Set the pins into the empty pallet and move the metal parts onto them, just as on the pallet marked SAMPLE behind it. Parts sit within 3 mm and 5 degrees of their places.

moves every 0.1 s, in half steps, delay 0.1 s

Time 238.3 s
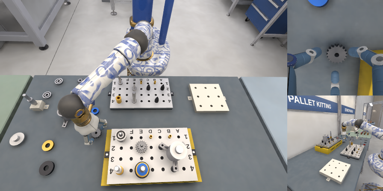C558 R450658303500600500584500446059t500462646i532519646m467519646e495588370

R502522500
R500512502
hold
hold
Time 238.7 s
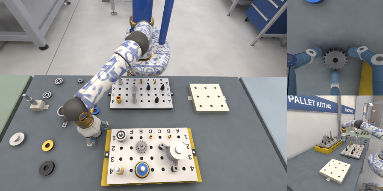C558 R450663303500600500585500447059t500462646i532519646m467519646e496589369

hold
Rt500504500i496498500m504498500
hold
Ri496498500
Rt500504500i496498500m504498500
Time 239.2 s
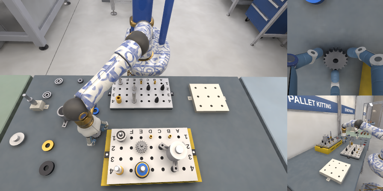C558 R450663303500600500585500447053t500466646i529517646m470517646e496589369

Ri496498500m504498500
Rt500504500i496498500m504498500
Rt500503500i501500500m504498500
Rt500504501i501500500m504498500
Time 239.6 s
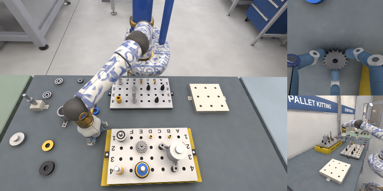C558 R450663303500600500585500447045t500470646i526515647m474515646e496589369

Rt500502500i495497499m504498499
Rt500508497i486492495m512493495
Rt500515494i479488491m519488491
Rt500516493i478488489m521487489
R500488500i479488490
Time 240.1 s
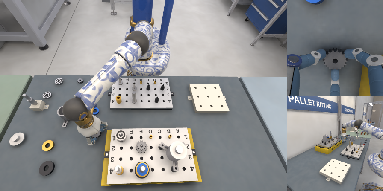C558 R450663303500600500585500447041t500472646i525514646m476514646e496589369

R500472500m520488490
R502448504i480489491
R507422510
R517410521500502500500e521456521
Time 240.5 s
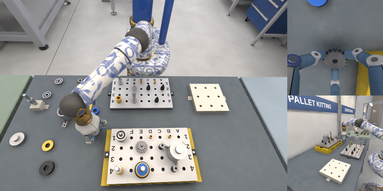C558 R451655304500600500585500447040t500472646i524514646m476514646e496587371

R528414538500506500500
R539430554502508500500
R548446571502510500500
R557466581502510500500
